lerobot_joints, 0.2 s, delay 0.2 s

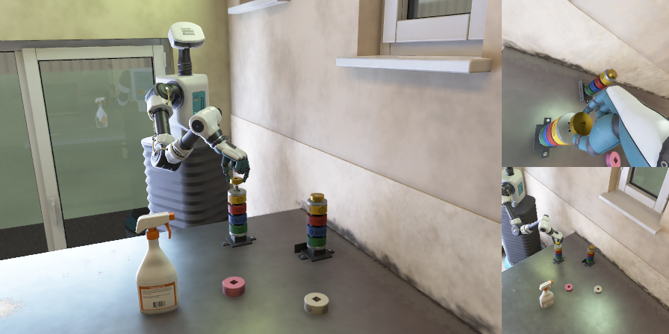R joints 40 31 93 47 -96 -20, 562 -363 237, 0 -1 -100, 89 46 0, 23, tips 15 20 124, 15 72 125, 6 45 62, -10 43 56, -22 42 51. Torso joints 360. Base. Camera 1416 -1449 665, -57 78 -27, 81 58 -3
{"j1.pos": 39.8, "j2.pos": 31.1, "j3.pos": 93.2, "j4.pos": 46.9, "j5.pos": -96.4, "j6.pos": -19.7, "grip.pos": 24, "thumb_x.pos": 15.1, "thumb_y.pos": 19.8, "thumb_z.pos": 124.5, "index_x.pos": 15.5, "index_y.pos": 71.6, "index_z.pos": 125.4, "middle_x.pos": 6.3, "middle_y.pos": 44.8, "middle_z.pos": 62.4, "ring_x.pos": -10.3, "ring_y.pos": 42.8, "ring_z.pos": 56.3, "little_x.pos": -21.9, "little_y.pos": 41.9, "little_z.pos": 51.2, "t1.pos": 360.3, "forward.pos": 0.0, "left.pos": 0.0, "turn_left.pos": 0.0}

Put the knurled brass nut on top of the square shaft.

{"j1.pos": 38.7, "j2.pos": 30.9, "j3.pos": 92.9, "j4.pos": 46.6, "j5.pos": -95.2, "j6.pos": -20.3, "grip.pos": 9, "thumb_x.pos": 16.7, "thumb_y.pos": 40.6, "thumb_z.pos": 120.1, "index_x.pos": 17.9, "index_y.pos": 51.3, "index_z.pos": 120.1, "middle_x.pos": 6.3, "middle_y.pos": 44.8, "middle_z.pos": 62.3, "ring_x.pos": -10.5, "ring_y.pos": 43.1, "ring_z.pos": 56.1, "little_x.pos": -21.2, "little_y.pos": 41.1, "little_z.pos": 51.0, "t1.pos": 360.4, "forward.pos": 0.1, "left.pos": -0.1, "turn_left.pos": 0.0}
